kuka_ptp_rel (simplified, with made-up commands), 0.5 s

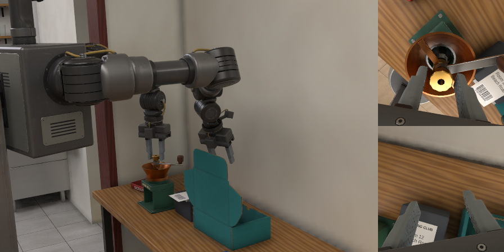R joints 92 18 -111 82 -54 -15 -39, 668 -135 199, 41 9 -91, 20 -98 0, 60. L joints 93 9 -111 82 -70 6 4, 557 97 190, 0 0 -100, 37 -93 0, 38. Torso joints 895. Base. Camera -558 -1293 664, 67 72 -20, 73 -68 -4

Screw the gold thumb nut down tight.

R: PTP_REL {A1 -0.29, A2 0.01, A3 -0.09, A4 -0.12, A5 0.27, A6 -0.16, A7 -0.17}
L: PTP_REL {A1 0.15, A2 -0.30, A3 -0.82, A4 0.04, A5 0.69, A6 0.09, A7 60.46}
SET_torso({t1 2.8})
